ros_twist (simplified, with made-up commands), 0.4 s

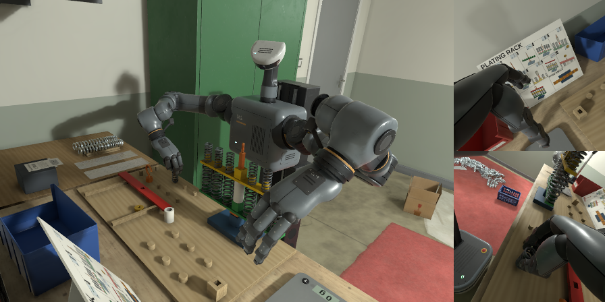R 390 -127 970, -20 0 -98, -1 100 0, 18, tips 17 29 124, 25 63 125, 6 64 125, -13 42 56. L 560 531 1174, 0 -26 -97, -100 1 0, 96, tips 17 13 122, 29 -106 123, 6 -107 125, -18 -107 121. Camera 898 808 1486, -59 -72 -38, -79 61 6

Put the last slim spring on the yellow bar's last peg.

right_twist: {linear: {x: -0.022, y: 0.073, z: 0.152}, angular: {x: 0.00, y: 0.00, z: -0.13}}
right_gripper: {position: 0.003}
right_thumb: {thumb_x: 0.000, thumb_y: 0.000, thumb_z: 0.000}
right_index: {index_x: 0.000, index_y: 0.000, index_z: 0.000}
right_middle: {middle_x: 0.000, middle_y: 0.000, middle_z: 0.000}
right_ring: {ring_x: 0.000, ring_y: 0.000, ring_z: 0.000}
left_twist: {linear: {x: 0.000, y: 0.000, z: 0.000}, angular: {x: 0.00, y: 0.00, z: 0.00}}
left_gripper: {position: 0.096}
left_thumb: {thumb_x: 0.000, thumb_y: 0.000, thumb_z: 0.000}
left_index: {index_x: 0.000, index_y: 0.000, index_z: 0.000}
left_middle: {middle_x: 0.000, middle_y: 0.000, middle_z: 0.000}
left_ring: {ring_x: 0.000, ring_y: 0.000, ring_z: 0.000}
